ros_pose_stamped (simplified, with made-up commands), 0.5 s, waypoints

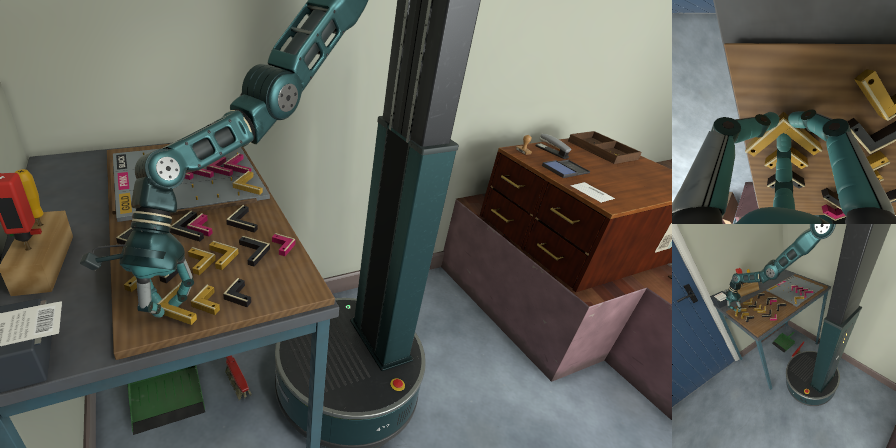R 571 290 906, 0 0 -100, -50 -87 0, 15, tips 0 -16 151, 13 8 152, -15 9 152. Base. Camera 559 945 1487, -37 -75 -55, -91 40 6
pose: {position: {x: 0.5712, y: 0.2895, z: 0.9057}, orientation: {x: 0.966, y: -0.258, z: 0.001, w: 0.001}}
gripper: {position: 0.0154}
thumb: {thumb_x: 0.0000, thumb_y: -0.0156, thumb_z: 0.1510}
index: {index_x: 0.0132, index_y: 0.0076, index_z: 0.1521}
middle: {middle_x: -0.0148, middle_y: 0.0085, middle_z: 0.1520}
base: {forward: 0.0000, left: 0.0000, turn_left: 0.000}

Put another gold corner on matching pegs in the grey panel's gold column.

pose: {position: {x: 0.5480, y: 0.2393, z: 0.9330}, orientation: {x: 0.966, y: -0.258, z: 0.002, w: -0.002}}
gripper: {position: 0.0008}
thumb: {thumb_x: 0.0000, thumb_y: 0.0008, thumb_z: 0.1421}
index: {index_x: -0.0099, index_y: -0.0058, index_z: 0.1361}
middle: {middle_x: 0.0087, middle_y: -0.0052, middle_z: 0.1361}
